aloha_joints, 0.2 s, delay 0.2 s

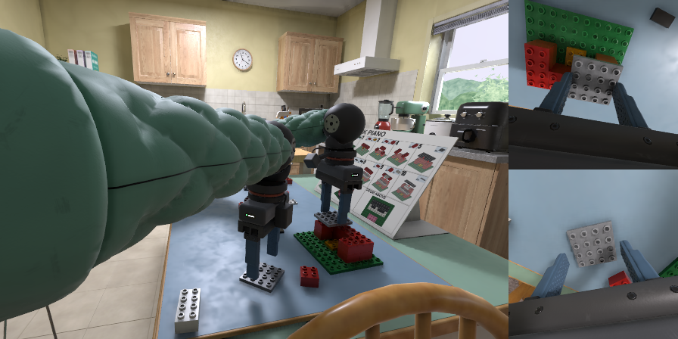R joints 95 24 -96 101 -87 85 -82, 736 53 46, 0 0 -100, 36 93 0, 72. L joints 81 38 -73 87 82 -101 -109, 888 213 84, 0 0 -100, -41 91 0, 57. Torso joints 512. Camera 761 -355 309, -11 97 -22, 99 12 3
[1.422, 0.659, -1.266, 1.514, 1.429, -1.771, -1.895, 0.51, 1.658, 0.413, -1.676, 1.767, -1.512, 1.485, -1.423, 0.65, 0.512]

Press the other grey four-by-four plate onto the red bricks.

[1.414, 0.654, -1.268, 1.498, 1.421, -1.762, -1.898, 0.42, 1.641, 0.412, -1.687, 1.765, -1.531, 1.471, -1.422, 0.65, 0.512]
